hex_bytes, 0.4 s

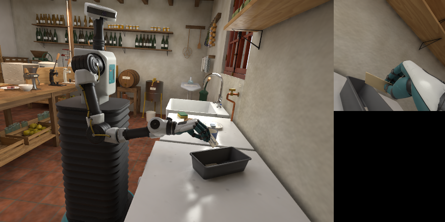R 192 306 726, 81 56 -17, 54 -82 -16, 0, tips 15 41 124, 22 53 125, 4 52 126, -12 48 122, -27 50 110. Camera 452, 2 26 96, 100 -7 0

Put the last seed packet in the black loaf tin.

7FE8A29109915D9A21FFE800800800800800800800800800800800800800800800
